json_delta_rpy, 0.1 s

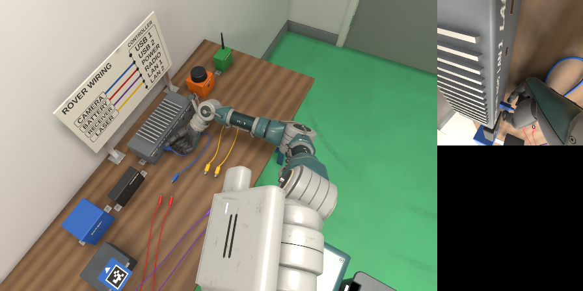R 579 -230 865, 47 88 -6, 1 -7 -100, 9, tips 15 29 124, 15 64 125, 7 43 73, -10 40 66, -22 39 59. Base. Camera 66 55 1804, 32 -35 -88, -85 -52 -11

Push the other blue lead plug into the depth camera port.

{"arm": {"position": {"x": -3.7, "y": -7.2, "z": 2.5}, "rotation": {"roll": -0.2, "pitch": 0.1, "yaw": 0.0}}}
